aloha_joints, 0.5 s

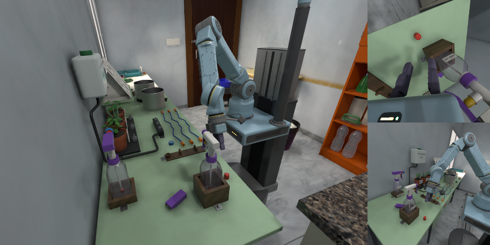R joints -8 38 43 114 -22 23 53, 416 373 142, 0 43 -90, 6 90 43, 33. Torso joints 495. Camera 715 845 523, -28 -85 -45, -94 33 -4
[-0.140, 0.657, 0.748, 1.987, -0.385, 0.401, 0.917, 0.45, 0.495]

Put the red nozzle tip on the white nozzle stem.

[-0.507, 0.786, 0.542, 1.759, -0.757, 0.848, 0.614, 0.45, 0.495]
